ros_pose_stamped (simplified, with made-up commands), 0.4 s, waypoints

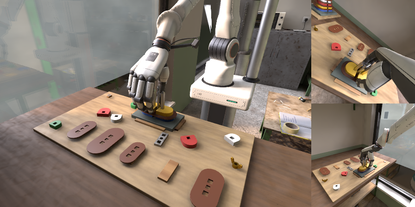R 548 -115 66, 0 0 -100, 100 -2 0, 45, tips 21 35 176, 30 101 178, 6 101 178, -18 96 173, -39 99 155. Base. Camera 1054 184 380, -77 -44 -47, -51 86 1
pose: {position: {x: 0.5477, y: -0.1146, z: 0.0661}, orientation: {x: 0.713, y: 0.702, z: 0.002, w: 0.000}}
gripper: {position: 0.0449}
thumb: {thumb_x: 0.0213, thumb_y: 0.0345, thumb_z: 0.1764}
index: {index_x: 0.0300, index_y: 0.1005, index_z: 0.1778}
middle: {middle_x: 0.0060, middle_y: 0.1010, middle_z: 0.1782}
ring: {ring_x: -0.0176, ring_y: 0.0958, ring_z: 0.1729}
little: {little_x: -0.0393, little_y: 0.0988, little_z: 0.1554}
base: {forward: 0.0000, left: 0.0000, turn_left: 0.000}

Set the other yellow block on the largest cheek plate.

pose: {position: {x: 0.5476, y: -0.1145, z: 0.0644}, orientation: {x: 0.713, y: 0.701, z: 0.003, w: 0.000}}
gripper: {position: 0.0508}
thumb: {thumb_x: 0.0213, thumb_y: 0.0309, thumb_z: 0.1768}
index: {index_x: 0.0301, index_y: 0.1037, index_z: 0.1781}
middle: {middle_x: 0.0060, middle_y: 0.1043, middle_z: 0.1783}
ring: {ring_x: -0.0177, ring_y: 0.0993, ring_z: 0.1729}
little: {little_x: -0.0393, little_y: 0.1023, little_z: 0.1553}
base: {forward: 0.0000, left: -0.0001, turn_left: 0.000}
